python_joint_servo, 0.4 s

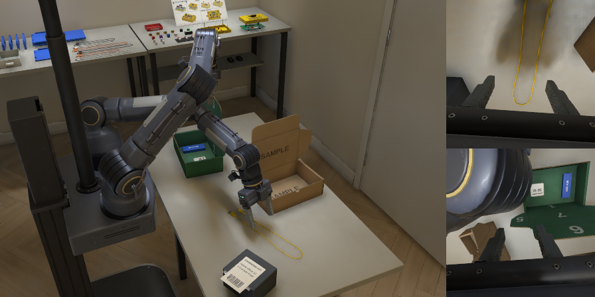R joints -16 48 48 70 -44 94 71, 447 58 350, 0 0 -100, 16 99 0, 49. L joints -29 93 48 48 -69 58 2, 471 -323 73, 10 -32 -94, 95 32 -1, 80. Torso joints 563. Base. Camera -86 -1297 1085, 33 77 -55, 91 -41 -2
right.servo_j([-0.274, 0.831, 0.838, 1.222, -0.765, 1.646, 1.246])
right.gripper.move(0.049)
left.servo_j([-0.512, 1.626, 0.846, 0.832, -1.201, 1.006, 0.029])
left.gripper.move(0.080)
torso.move(0.563)
base.move(0.000, 0.000, 0.000)

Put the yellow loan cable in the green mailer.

right.servo_j([-0.273, 0.831, 0.838, 1.223, -0.765, 1.645, 1.245])
left.servo_j([-0.532, 1.660, 0.845, 0.771, -1.200, 1.001, -0.004])
